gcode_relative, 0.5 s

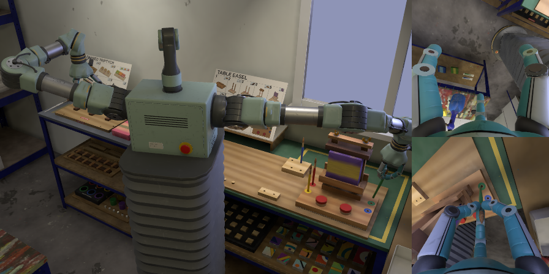R 219 -770 198, 16 12 -98, -97 -18 -18, 3, tips 0 -8 146, 10 5 146, -8 5 147. L 243 459 441, 0 0 -100, 48 -88 0, 142, tips 0 82 147, 71 -41 147, -71 -41 147. Base. Camera -1173 -397 1131, 84 20 -50, 22 -98 -3

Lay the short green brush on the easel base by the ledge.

T1 G91 G1 X-3.4 Y1.7 Z-7.9 A0.0 B0.0 C0.0 S0.0
